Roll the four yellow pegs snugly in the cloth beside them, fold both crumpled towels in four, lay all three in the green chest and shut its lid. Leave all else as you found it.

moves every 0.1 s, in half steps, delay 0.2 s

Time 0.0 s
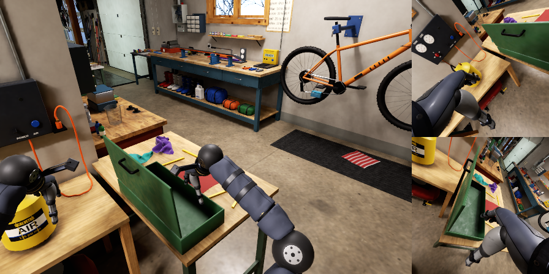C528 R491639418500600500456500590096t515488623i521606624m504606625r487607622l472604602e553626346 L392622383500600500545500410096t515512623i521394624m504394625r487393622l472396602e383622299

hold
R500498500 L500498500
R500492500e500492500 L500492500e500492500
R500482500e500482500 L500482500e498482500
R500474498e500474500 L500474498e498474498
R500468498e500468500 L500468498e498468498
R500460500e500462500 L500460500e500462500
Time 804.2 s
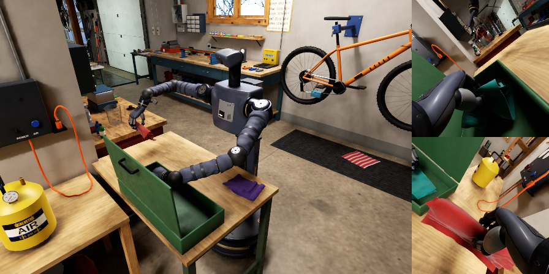C528 R391666609499600499434498425029t516525624i521570625m504569625r487567622l473566609e441626701 L435705520467587535559549436000t517457623i521443626m504446625r487451621l472450610e537655497

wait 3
L502502500
L504506498502500500500
L507510493502500502500
L509514491502500502500
L511518489502500502500
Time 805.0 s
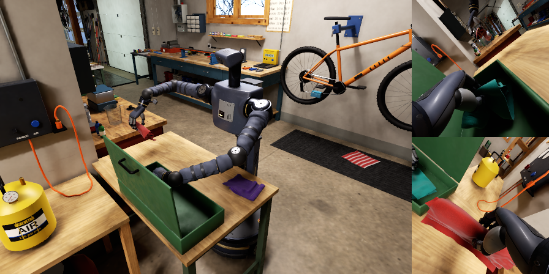C528 R391666609499600499434498425029t516525624i521570625m504569625r487567622l473566609e441626701 L435706520467587536559549436000t517457623i521443626m504446625r487451621l472450610e538656498

L511520489502500502500
L511520491502500502500
L511520491502500502500
L511520489502500502500
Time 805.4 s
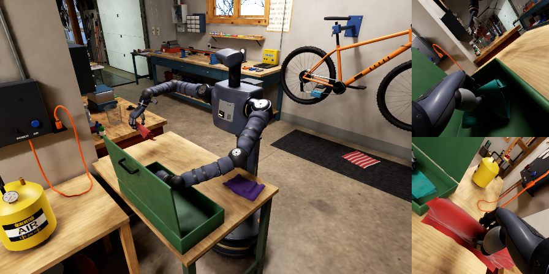C528 R391666609499600499434498425029t516525624i521570625m504569625r487567622l473566609e441626701 L438711517465586538559551437000t517457623i521443626m504446625r487451621l472450610e539658499

L511520489502500502500
L509518491504500504500
L509516491
L507512493
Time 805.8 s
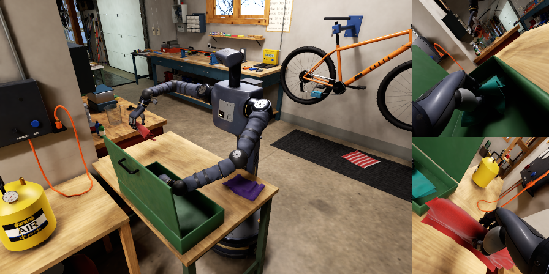C528 R391666609499600499434498425029t516525624i521570625m504569625r487567622l473566609e441626701 L440715515464584540558554438000t517457623i521443626m504446625r487451621l472450610e539661500

L503506494500500502500
hold
hold
hold
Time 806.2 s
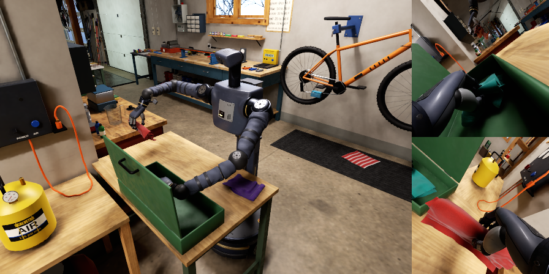C528 R391666609499600499434498425029t516525624i521570625m504569625r487567622l473566609e441626701 L440717514463584540557555439000t517457623i521443626m504446625r487451621l472450610e539662501

hold
L498498502t501480491i499516494m500507497r500499500l500499500
L496498504500500498500t500491496i500508496m500502498r500495501l499495500
L495496507t499508501i500496499m500493500r500486501l499488501
L494494505t499508502i501498500m501495500r500490500l500492500
L496494504t498518502i500489500m501486500r500487500l501485499
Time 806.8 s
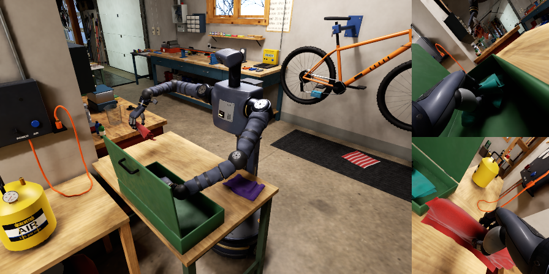C528 R391666609499600499434498425029t516525624i521570625m504569625r487567622l473566609e441626701 L440716515463584540557554439000t516458622i521443625m504444625r487446622l471445610e538662501

L496496504t499509501i500495500m500495500r500496500l501495499
L500494502t500512500i500489500m500490500r500490500l501491500
L502492498t500502500i500497500m500498500r500497500l500496500
L505492493t500509500i500490500m500491500r500490500l500489500
